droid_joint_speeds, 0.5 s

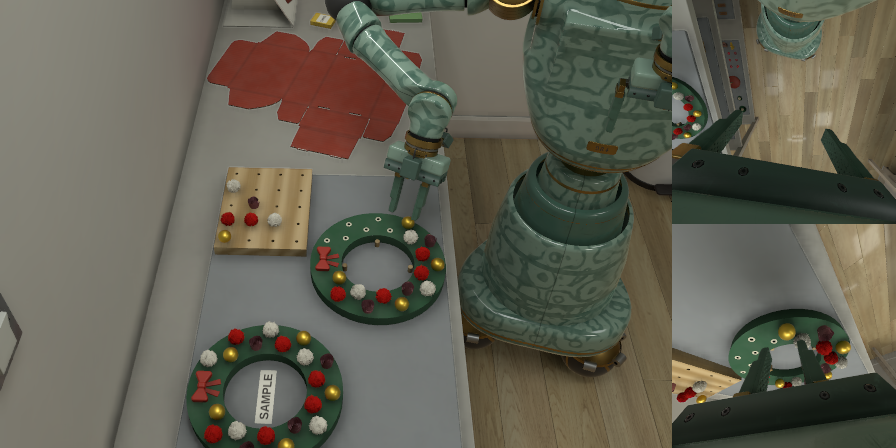R joints 58 81 -72 134 67 -81 97, 421 -353 81, 42 -9 -90, 20 98 0, 37. L joints 132 19 -94 118 150 -100 126, 348 28 311, 0 0 -100, 0 100 0, 110. Torso joints 260. Base. Camera 1393 -209 1105, -65 -19 -74, -28 96 0

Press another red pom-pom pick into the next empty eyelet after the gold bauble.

[0.01, 0.27, 0.11, -0.46, 0.27, 0.48, -0.73, 0.67, 0.00, 0.00, 0.00, 0.00, 0.00, 0.00, 0.00, 0.00, 0.000, 0.000, 0.000, 0.000]
